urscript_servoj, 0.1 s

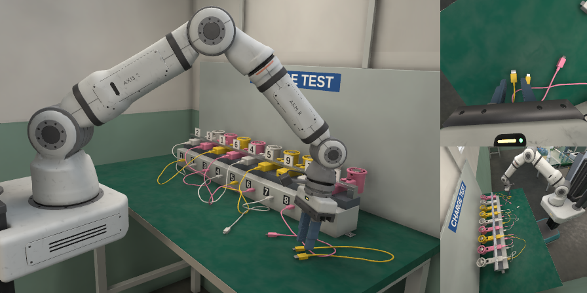R joints 48 51 88 -3 50 167, 438 -427 48, -14 9 -99, 54 84 0, 30. Torso joints 533. Base. Camera -308 -822 472, 72 66 -23, 68 -73 2
servoj([0.8302, 0.8973, 1.5332, -0.0545, 0.8734, 2.9211])
rq_move(185)
set_torso([0.533])
set_base([0.000, 0.000, 0.0000])

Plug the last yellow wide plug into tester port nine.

servoj([0.8302, 0.9122, 1.5289, -0.0522, 0.8637, 2.9330])
